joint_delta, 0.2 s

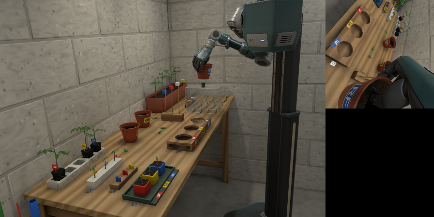R joints -51 12 77 142 78 -85 -66, 153 -418 311, 10 -40 -91, 83 54 -15, 15, tips 15 26 124, 21 56 126, 4 55 126, -12 49 121, -28 51 109. Torso joints 882. Base. Camera 969 1017 549, -35 -90 -27, -92 38 -6

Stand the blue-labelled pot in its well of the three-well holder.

R500502500499500499500485t500518495i499486494m500499500r500498499l500501501 B528534498
